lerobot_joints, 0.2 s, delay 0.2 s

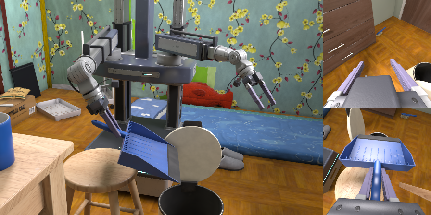R joints -15 178 182 30 -89 91, 757 146 629, -11 49 -86, 97 23 0, 22. L joints 55 5 24 0 -44 -1, 394 662 668, 41 58 -70, 82 -58 0, 80. Torso joints 346. Camera 1692 503 1094, -92 -20 -35, -23 97 4
{"right_j1.pos": -15.1, "right_j2.pos": 178.2, "right_j3.pos": 181.9, "right_j4.pos": 30.4, "right_j5.pos": -89.0, "right_j6.pos": 91.4, "right_grip.pos": 27, "left_j1.pos": 55.2, "left_j2.pos": 5.2, "left_j3.pos": 24.3, "left_j4.pos": 0.4, "left_j5.pos": -44.3, "left_j6.pos": -0.5, "left_grip.pos": 100, "t1.pos": 345.7}

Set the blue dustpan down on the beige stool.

{"right_j1.pos": -5.1, "right_j2.pos": 157.2, "right_j3.pos": 160.7, "right_j4.pos": 44.6, "right_j5.pos": -92.4, "right_j6.pos": 87.3, "right_grip.pos": 0, "left_j1.pos": 55.2, "left_j2.pos": 5.1, "left_j3.pos": 24.2, "left_j4.pos": 0.3, "left_j5.pos": -44.3, "left_j6.pos": -0.5, "left_grip.pos": 100, "t1.pos": 345.8}
